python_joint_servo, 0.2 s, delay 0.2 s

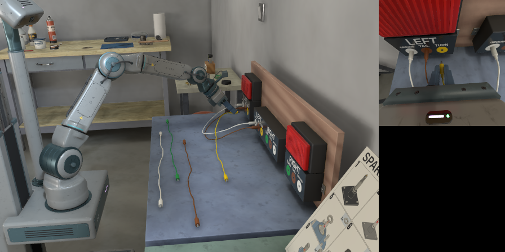R joints -52 38 -36 77 5 30 24, 719 298 74, 69 3 -72, 5 -100 0, 11. Torso joints 280. Base. Camera 457 -1149 589, 5 93 -37, 100 -6 -4
arm.servo_j([-0.903, 0.661, -0.623, 1.347, 0.088, 0.523, 0.411])
arm.gripper.move(0.011)
torso.move(0.280)
base.move(0.000, 0.000, 0.000)

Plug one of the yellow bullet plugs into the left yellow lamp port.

arm.servo_j([-0.891, 0.699, -0.635, 1.296, 0.095, 0.545, 0.444])
arm.gripper.move(0.000)
